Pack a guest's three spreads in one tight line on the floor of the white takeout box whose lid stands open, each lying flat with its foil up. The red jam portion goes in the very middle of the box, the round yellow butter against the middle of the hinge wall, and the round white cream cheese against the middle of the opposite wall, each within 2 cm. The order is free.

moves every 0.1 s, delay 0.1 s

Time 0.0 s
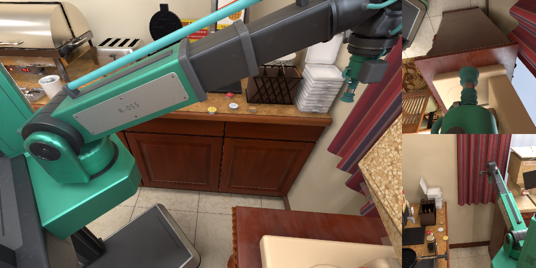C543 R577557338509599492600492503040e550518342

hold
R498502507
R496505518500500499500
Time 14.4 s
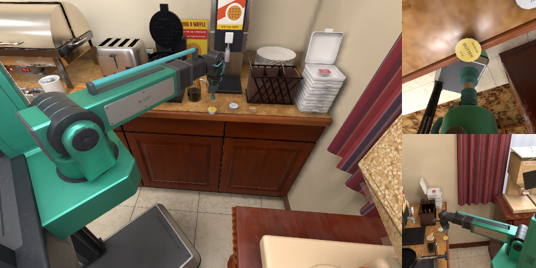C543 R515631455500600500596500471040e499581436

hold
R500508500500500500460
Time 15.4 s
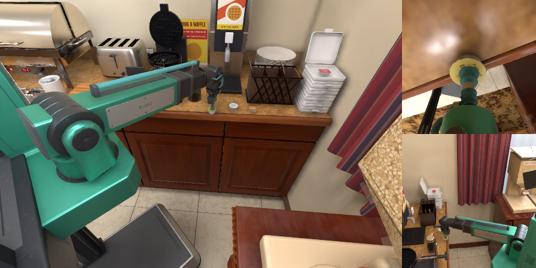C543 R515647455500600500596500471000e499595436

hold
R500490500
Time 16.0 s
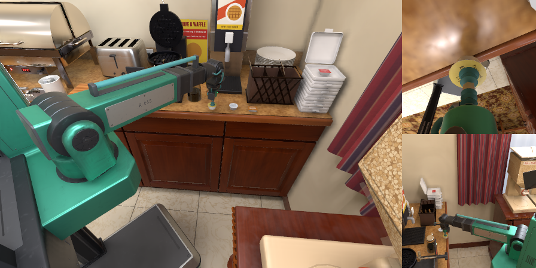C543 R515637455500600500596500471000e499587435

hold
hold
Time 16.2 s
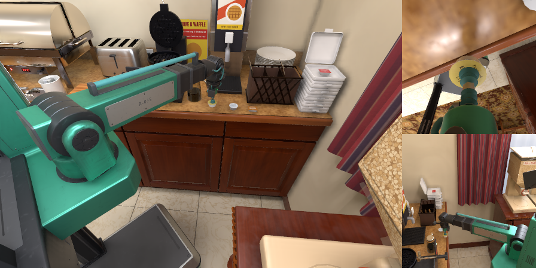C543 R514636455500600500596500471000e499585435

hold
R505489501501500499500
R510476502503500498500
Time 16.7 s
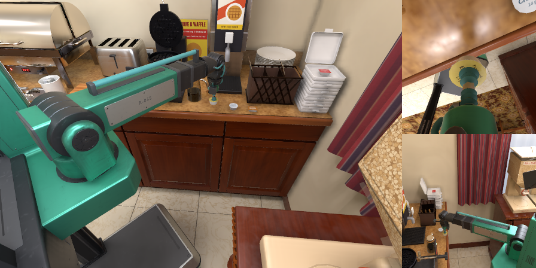C543 R519627456504600505596498471000e501578434

R528456503512498488500
R532458503513497486500
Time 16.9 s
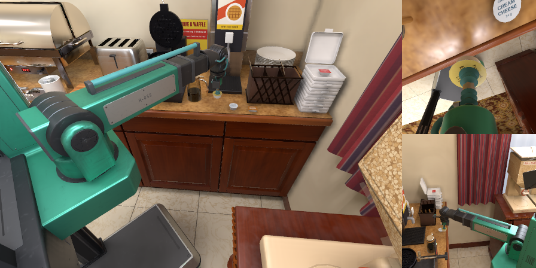C543 R523619456510599512596494472000e502570431

R536461502512498485500
R539464502512498485500
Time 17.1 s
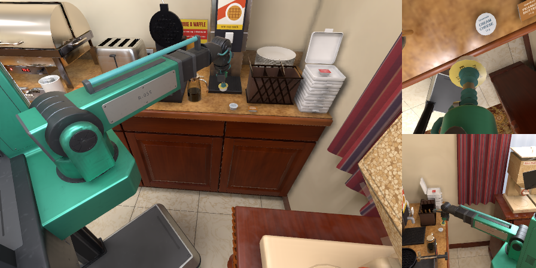C543 R533608457523595523595484473000e504564427

R542470502511498484500
R544475501510498484500
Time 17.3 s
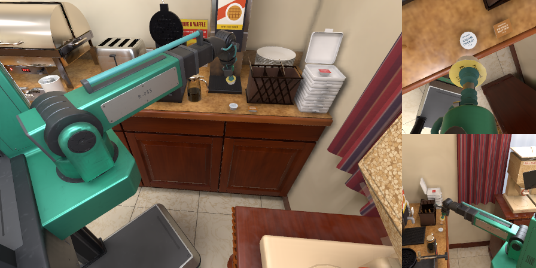C543 R539602457530590530594478473000e508561424

R547478500510498483500
R548482499508499484500
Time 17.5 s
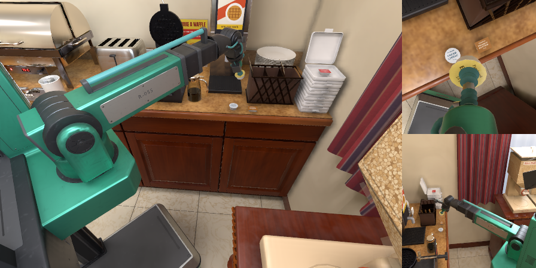C543 R550597457541583537591468472000e513559422

R551486499504499487500
R554489499500499491500
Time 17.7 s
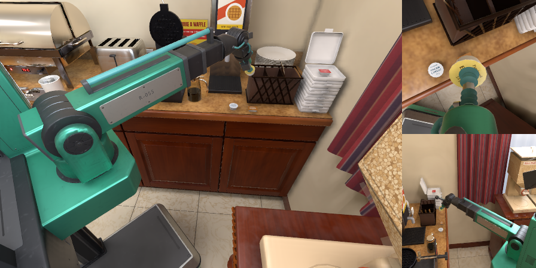C543 R563593457551575542586458471000e519559421

R556491499497499495500
R555492499494499499500
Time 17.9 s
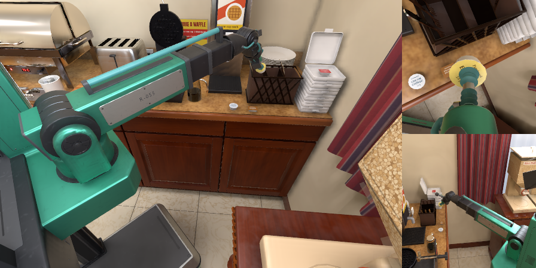C543 R575591456553574541585454473000e530558422

R555493499490499505500
R554493500487499511500
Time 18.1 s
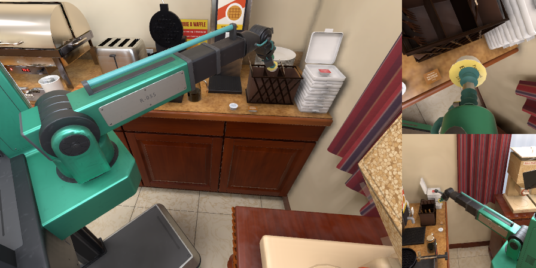C543 R588589456551578536586455477000e543554425

R553495501486499513500
R551496502487498514500
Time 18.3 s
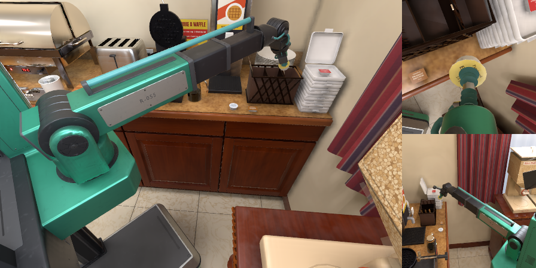C543 R596588456544584530590460481000e558550429

R552496502487498515500
R551498504488498515500
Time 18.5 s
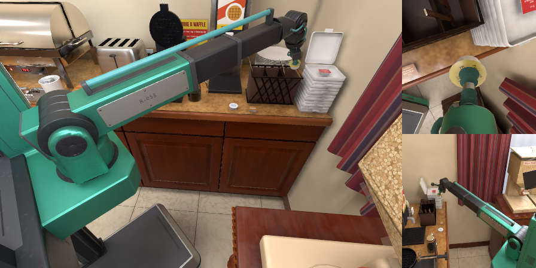C543 R608587457534591522594468486000e574546434

R552499505489498515500
R550501507490498515500
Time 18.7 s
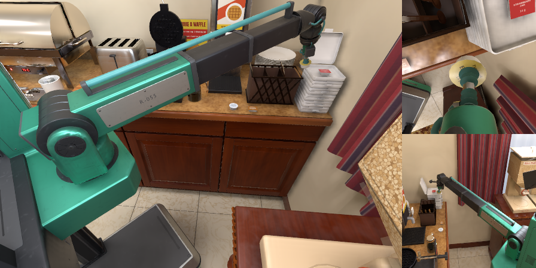C543 R622587458520597512598481491000e591543439

R550502508491498515500
R549502508492498513500
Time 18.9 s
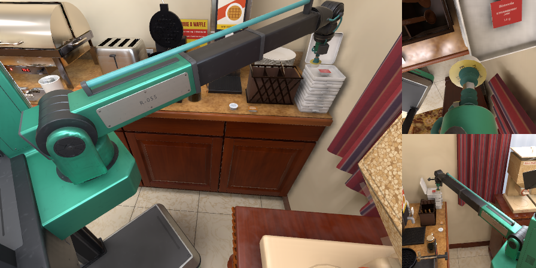C543 R630587459511599507599489493000e608543445

R539503508495499508500
R527503507498500504500
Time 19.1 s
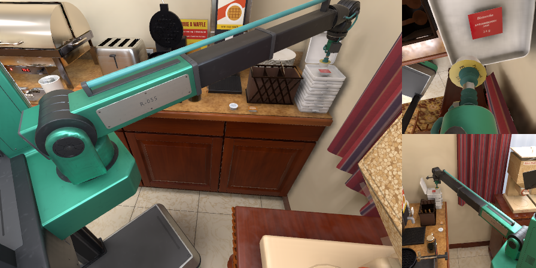C543 R641588461502600502600498494000e620543449

R513501503499500501500
hold
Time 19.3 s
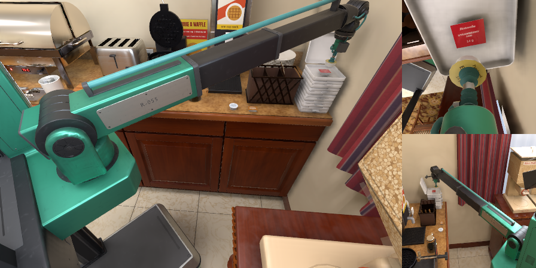C543 R646588462500600501600500494000e624543450

hold
hold
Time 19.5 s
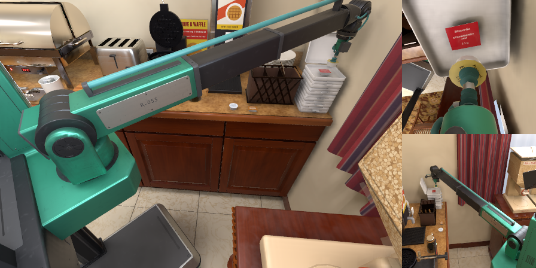C543 R646588462500600500600500494000e624543450

R501502511
R502504523
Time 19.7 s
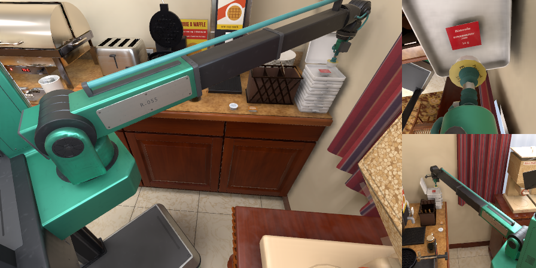C543 R646588462500600500600500494000e624543452

R502508534
R503511538
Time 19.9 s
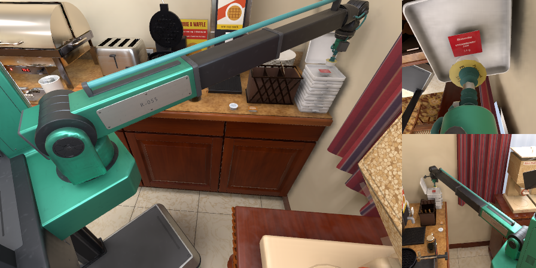C543 R647589469500600500600500494000e625545458

R503517529500500501500
R501521517
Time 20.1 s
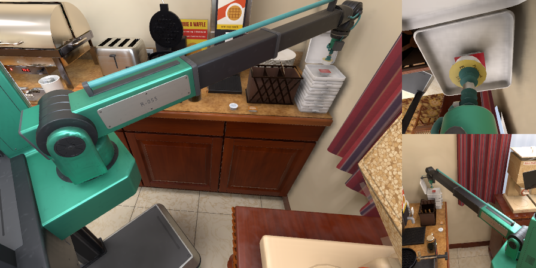C543 R647594478500600500600500494000e626548465

R500518506
R500513501
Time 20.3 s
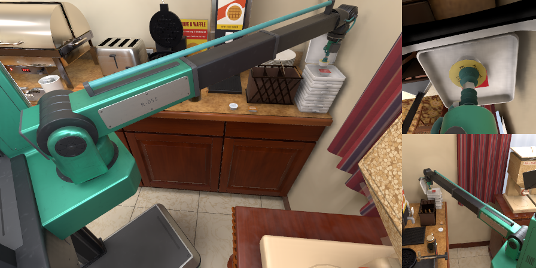C543 R647597480500600500600501494000e626552467

R500511500
R500510500
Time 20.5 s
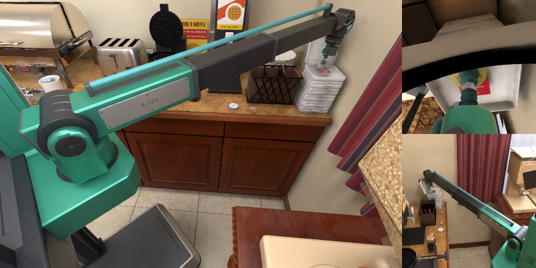C543 R647600480500600500600500494000e626554467

R500506500
hold
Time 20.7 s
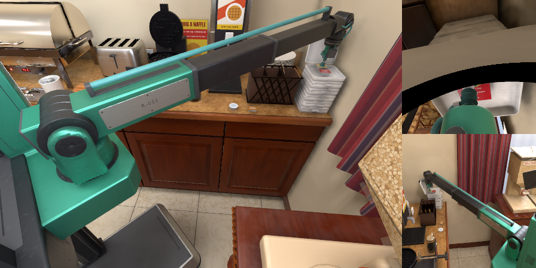C543 R647602480500600500600500494000e626555467

hold
hold
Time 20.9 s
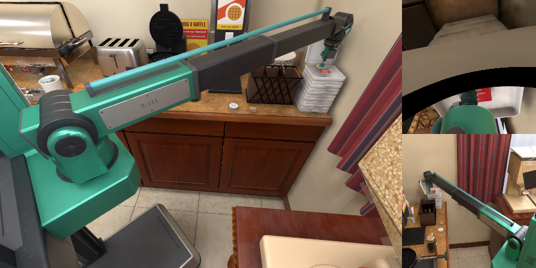C543 R647602480500600500600500494000e626555467

hold
R500500499500500500530
hold
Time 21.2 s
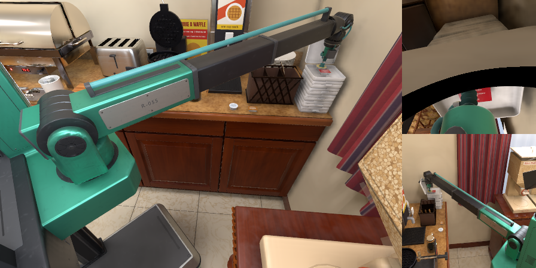C543 R647602480500600500600500494000e626555467

hold
hold
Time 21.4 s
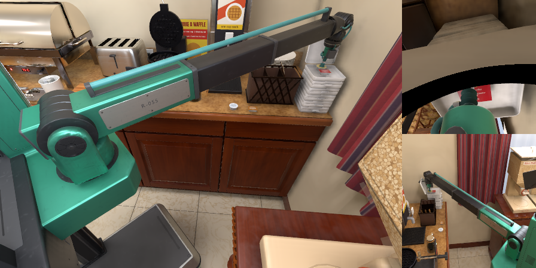C543 R647602480500600500600500494040e626555466

hold
hold
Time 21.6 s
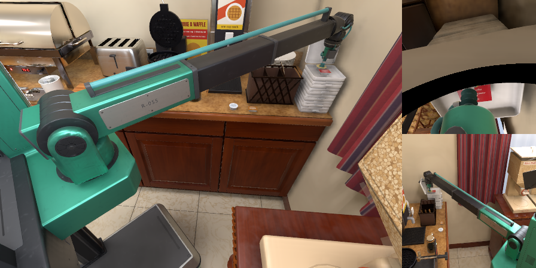C543 R647602480500600500600500494040e626555466

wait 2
R500489500
R498476498501500499500
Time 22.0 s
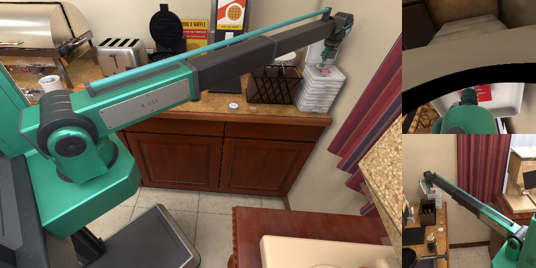C543 R647601480500600500600500494040e626554466

R488470490503500495500
R478471482506500490500
